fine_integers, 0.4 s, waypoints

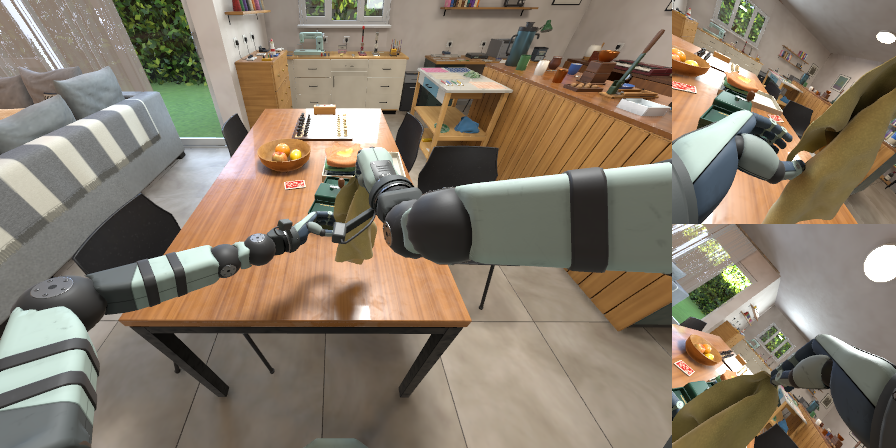R 538 -44 1102, 75 14 -65, 64 12 76, 0, tips 10 35 105, 15 40 105, 3 41 106, -11 39 102. L 586 -7 926, -2 -99 -17, -100 2 0, 28, tips 12 -19 104, 18 -60 105, 3 -60 105, -11 -60 102. Base. Head 0 42. Camera 138 1 1340, 74 0 -67, 0 -100 0
53845,-4372,110173,15604,18832,8658,0,961,3542,10537,1482,3989,10453,330,4096,10560,-1097,3855,10203,58551,-718,92631,13225,-13417,11119,2826,1250,-1889,10440,1768,-5962,10536,329,-5988,10516,-1058,-6050,10215,0,0,0,8,7328

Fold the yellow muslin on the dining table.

53791,-4354,110185,15598,18829,8654,0,1441,5449,9885,1668,3091,10103,359,3586,10317,-1095,3887,10228,58833,-1754,92647,13233,-13419,11121,2829,1264,-1882,10438,1772,-5906,10566,348,-6022,10520,-1062,-6075,10215,-2,0,0,8,7341
